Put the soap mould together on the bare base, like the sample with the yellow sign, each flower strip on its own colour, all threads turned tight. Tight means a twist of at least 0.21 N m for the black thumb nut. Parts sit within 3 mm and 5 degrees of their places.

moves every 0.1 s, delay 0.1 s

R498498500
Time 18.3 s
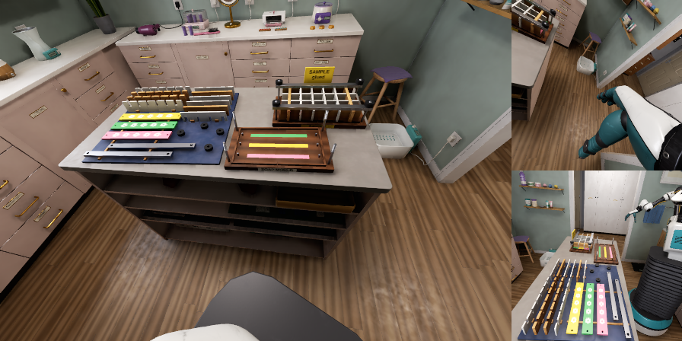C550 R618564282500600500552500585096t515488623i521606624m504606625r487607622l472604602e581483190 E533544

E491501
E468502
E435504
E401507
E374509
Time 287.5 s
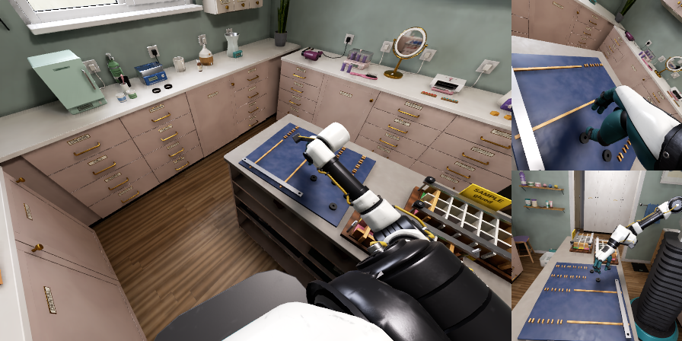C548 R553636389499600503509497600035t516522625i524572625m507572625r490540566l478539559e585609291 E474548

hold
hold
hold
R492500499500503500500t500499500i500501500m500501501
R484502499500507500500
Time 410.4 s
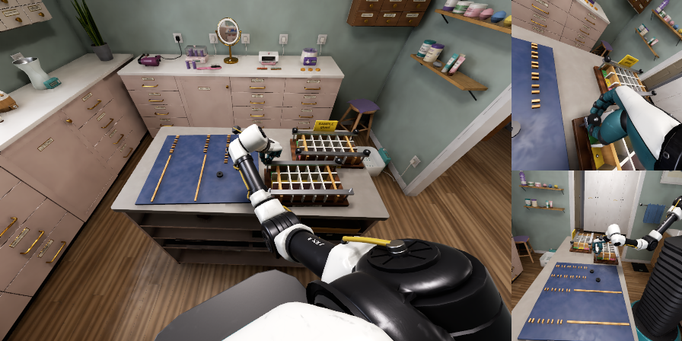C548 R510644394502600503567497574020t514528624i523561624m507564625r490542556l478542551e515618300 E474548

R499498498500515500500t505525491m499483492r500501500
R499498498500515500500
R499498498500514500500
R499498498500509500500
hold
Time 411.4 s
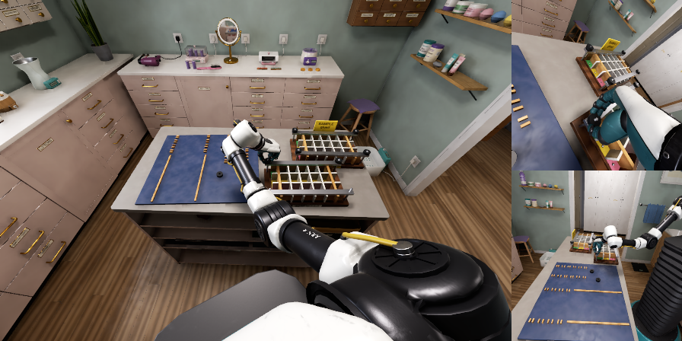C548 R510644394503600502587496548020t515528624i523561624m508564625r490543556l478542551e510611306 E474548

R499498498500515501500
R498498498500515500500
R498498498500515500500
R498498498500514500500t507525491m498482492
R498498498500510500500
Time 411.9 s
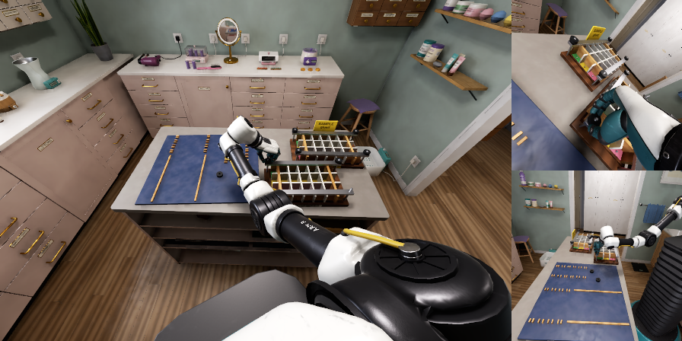C548 R510644394503600502596496526020t514528624i523561624m508565625r490543556l478542551e508605310 E474548

hold
hold
hold
R498498498500505501500
R498498498500511501500
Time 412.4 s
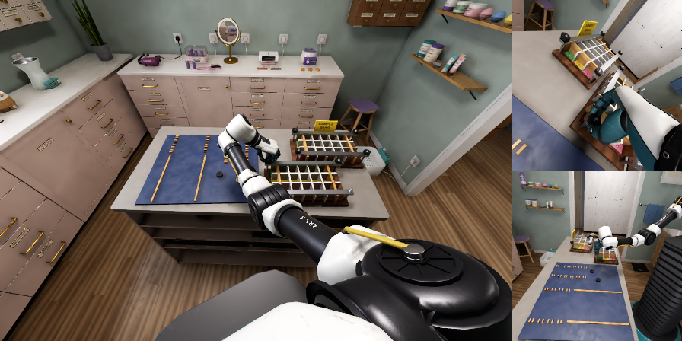C548 R510644394504600501598496520020t514528624i523561624m508565625r490543556l478542551e507604312 E474548

R498498498500515501500
R498498498500515501500
R498498498500515501500
R498498497500515501500t508525491m497481491
R498498498500515500500
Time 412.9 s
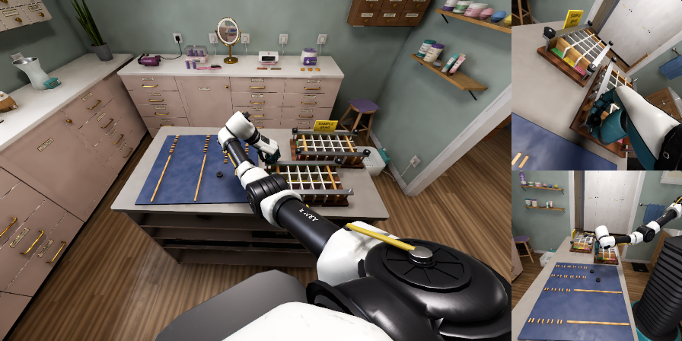C548 R510644394503600501600497498020t514528624i523561624m508565625r490543556l478542551e505595317 E474548

R497498498500514500500
R497498497500510501500
hold
hold
hold
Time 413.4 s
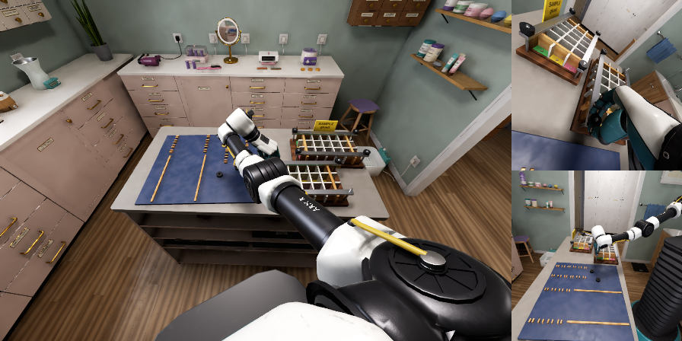C548 R510644394503600500598497483019t515528624i523561624m504564625r490543556l478542551e504589320 E474548

Rt504513497i499495499m501491497
Rt499500500i500499500m500499500
Rt500498500i500502500m500502500
Rt500496500i500504500m499503500
Rt501494500i500506500m500505499r500499502l500499501
Ri500507500m501505499r500500504l501497503
Rt500498500i500506500r500499504l500498504
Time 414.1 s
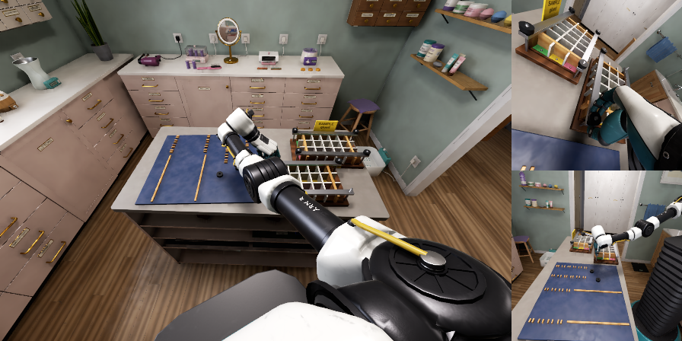C548 R510644394503600500598497482031t515523624i524568625m505570625r490542557l478541551e504589321 E474548

Rm501501500r500497504l501499506
Ri500501500m501499500r500497504l501499505
Ri500499500r500498504
Rr500500502l500500502
Rr500500502
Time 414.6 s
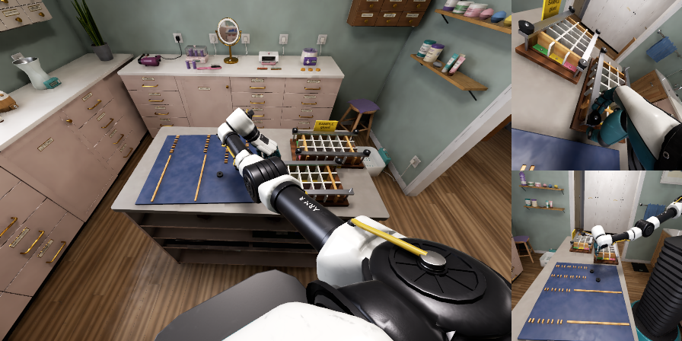C548 R510644394502600500598498482035t515522624i524572625m506572625r490539564l479539558e504589321 E474548

Rl500500501
Rr500501502
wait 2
R500498499500490500500
R500498498500479500500
R500499497500472500500
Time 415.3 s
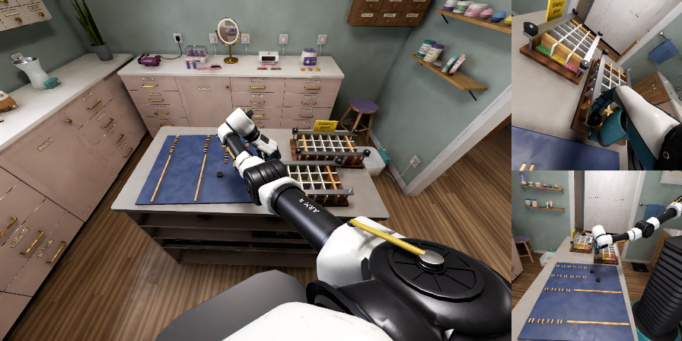C548 R510644394502600500600498494034t515522624i524571625m506572625r490540566l479539559e505594318 E474548

R500498497500467499500
R499498498500459499500
R499499498500453499500
R500499498500450500500
R501498498500450500500
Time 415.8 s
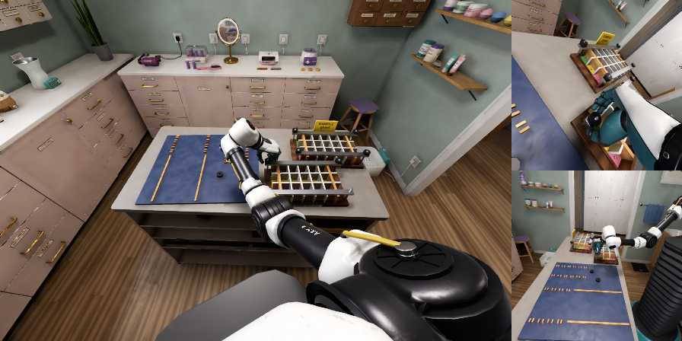C548 R510644394502600501582498557034t515522624i524571625m506572625r490540566l479539559e512614304 E474548

R501498499500449500500
R500498499501449500500
R500498499501449500500
R499498498501459500500t500511500i500489500m500489500
R499498499500477500500
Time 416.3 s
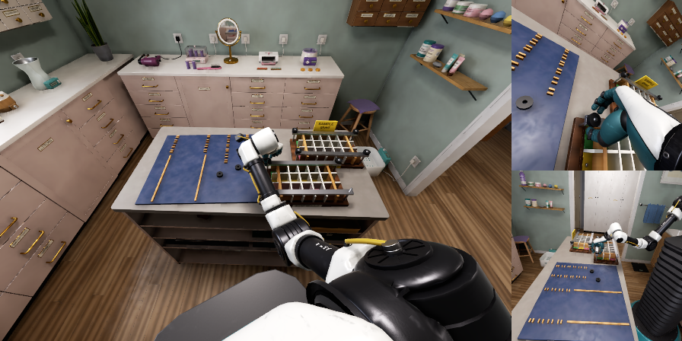C548 R510644394501600503516497599030t515524624i524569625m506569625r490540566l479539559e526623296 E474548

R499498499500492500500t500505500i500495500m500496500
Rt501506498i499502499m500501498r500500499l500500499
Rt501517494i499498498m500496496r500500497l500500498
Rt502526490i498491496m499490495l501500497
R500498500500503500500r500500497
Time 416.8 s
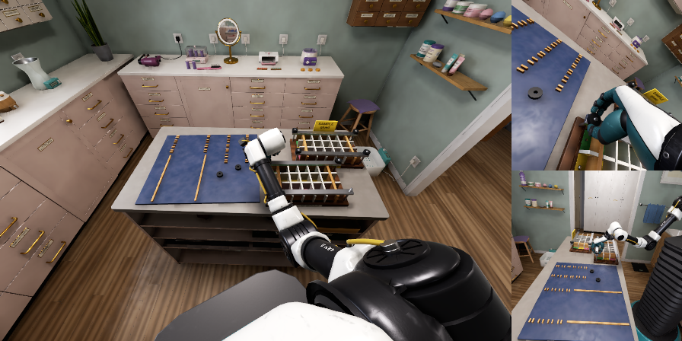C548 R510644394501600503509497600021t515529624i523564624m506566624r490540564l479539558e528624296 E474548

R500498500500509500500t502525491i499489497m499488496r500500497l501501497
R500497500500513500500r500500497
R500498500500515500500m500487496r500500497l500500498
R500498500500516500500t504525491i498491497r500500497l500500498
R501498500500516500500
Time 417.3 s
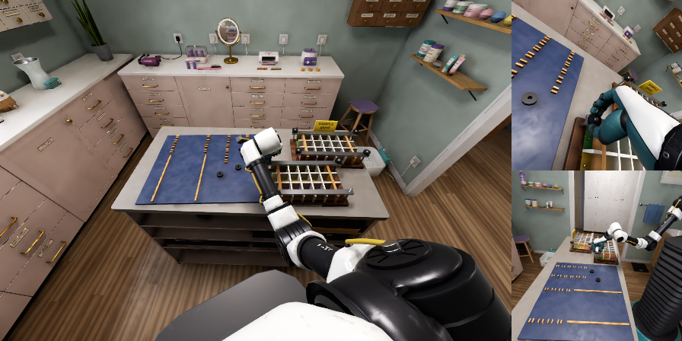C548 R510644394501600503527497596020t512529624i524561624m507566625r490540560l479539554e524623296 E474548

R501498499500516500500t507526491m499487495r500501497l500501498
R501498499500516499500
R501498499500516499500
R502498499500516499500t510526490m499486494r499501499l500501499
R502498498500513500500
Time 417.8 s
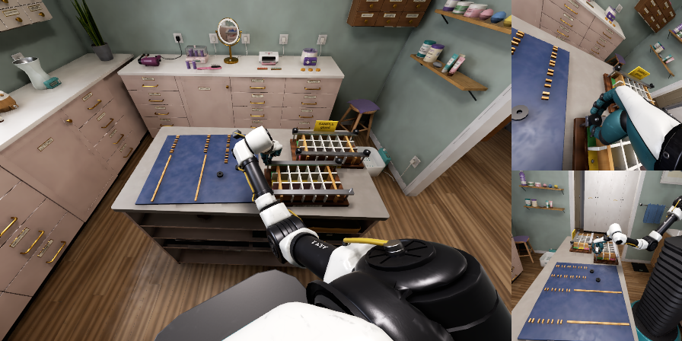C548 R510644394501600503549497587020t509529623i523561624m507566625r490541557l479541552e519621298 E474548

R502498498500508500500t512526490r499501499l500501499
hold
Rt513526490m498485494r500501499
hold
Rt510520494i499494498m499489496
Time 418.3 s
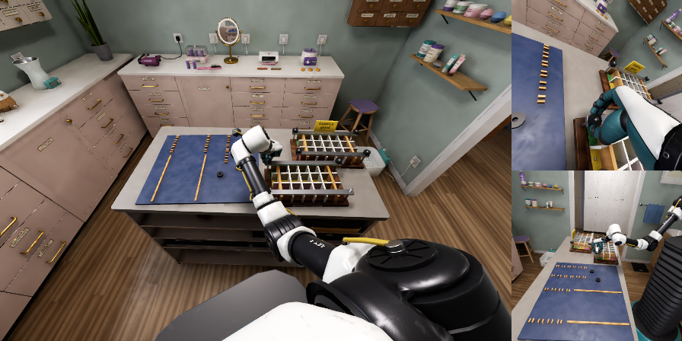C548 R510644394501600503554497584020t511529623i524561624m506567625r490543556l478542551e518620298 E474548

Rt503507499i500498500m500496499
Rt499499500i500501500m501501500r500499500
Rt499497500i499503500m501503500
Rt500496500i499505500m501505500
Rt503495500i499507500m500505500r500498503l501498502
Rt504496500i500507500m499502500r500499506l501498505
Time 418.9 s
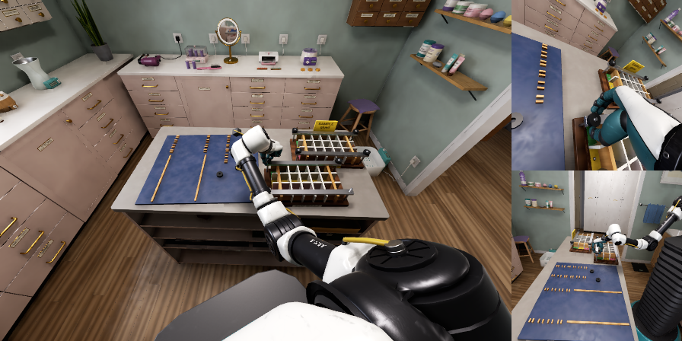C548 R510644394502600502555497584031t510524624i523567624m508572625r490541556l478541551e518620298 E474548

Ri500504501r500499505l500499504
Rt502500501m499499500l500499503
Rt502500501r500501504l500500503
R499498499r500500504
Rr500501503l500500503
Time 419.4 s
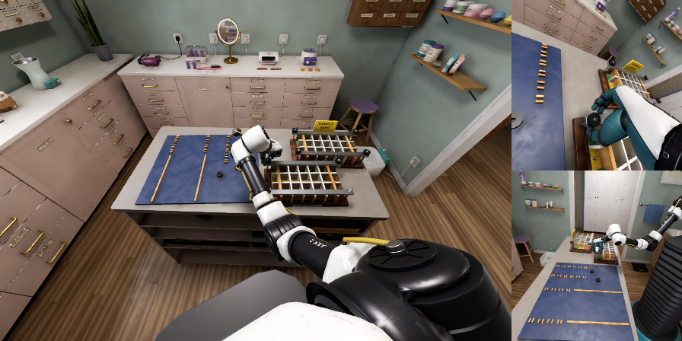C548 R510644394502600502555497584035t515522625i523571625m506572625r490541564l478539557e518620298 E474548

Rr500500502
hold
Rl501500501
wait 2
R500488498t500499500i500502500m500502500
R500479498
R499472499
R499475499t500499500
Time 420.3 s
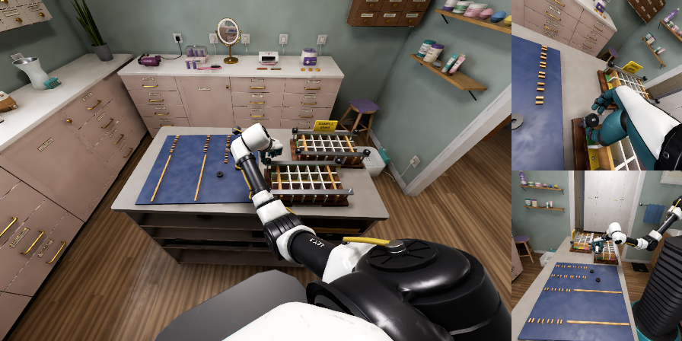C548 R510639394501600502555497584037t515521625i523573625m506573625r490541566l479539560e517619300 E474548

R499483499
R500492498
hold
hold
hold
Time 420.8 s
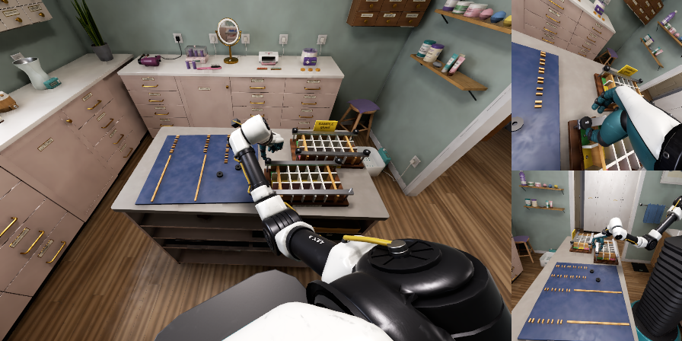C548 R510634394501600502555497584038t515520625i523573625m506573625r490541566l479539560e517618301 E474548

R495498500500497500500t500496500i500504500m500503500
R491498501500492500500
R485499502500486500500m500503500
R482499502500481500500
R477499502501477500500
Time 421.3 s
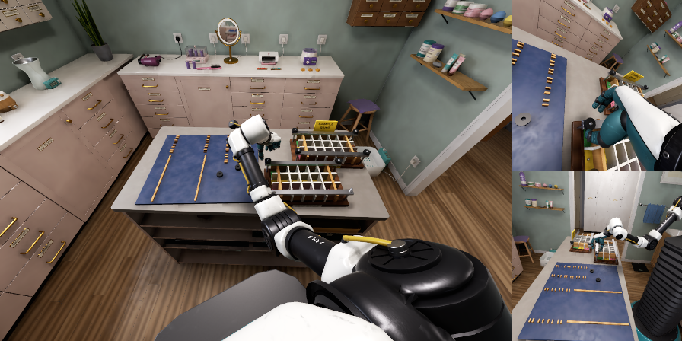C548 R506634395501600502541498591045t515517625i523577625m506577625r490541566l479539560e516618300 E474548

R475499503501474500500
R474500503500473500500
R473500504500472500500
R473499504500472500500
R473499504500472500500
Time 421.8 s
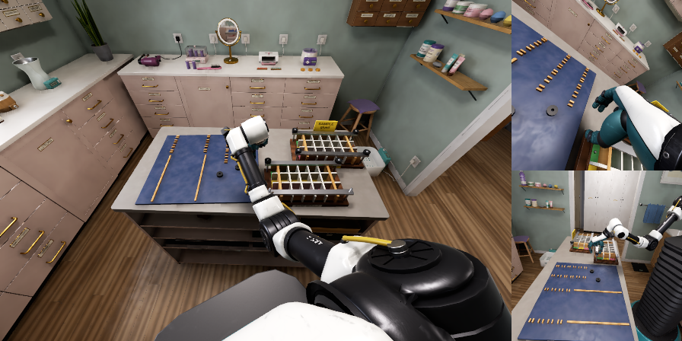C548 R493635397501600502498498600045t515517625i523577625m506577625r490541566l479539560e515617301 E474548

R473498504500472500500
R473499504500473501500
R474500504501473501500
R475502504501473501500
R478512502500478500500
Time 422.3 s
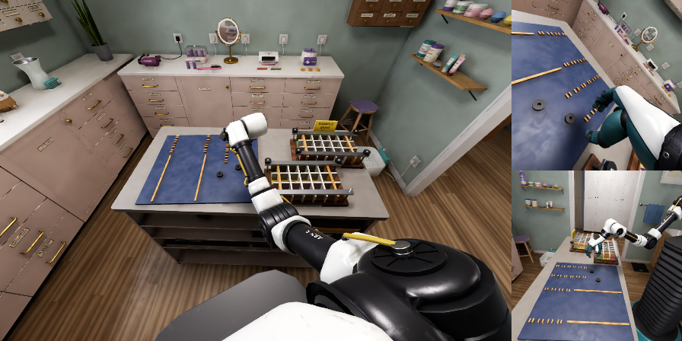C548 R481636399499600503454497589045t515517625i523577625m506577625r490541566l479539560e514614305 E474548

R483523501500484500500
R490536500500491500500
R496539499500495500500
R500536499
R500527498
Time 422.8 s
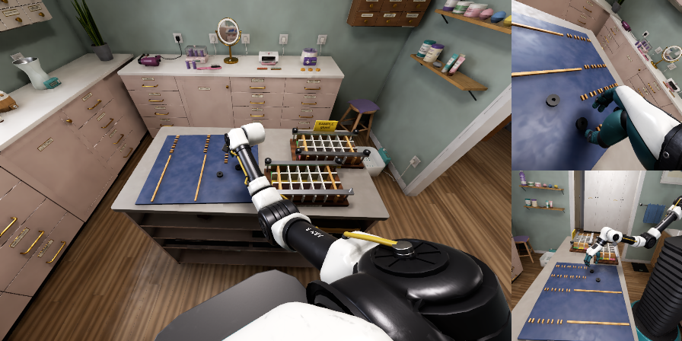C548 R476651400499600502440498580045t515517625i523577625m506577625r490541566l479539560e514614305 E474548

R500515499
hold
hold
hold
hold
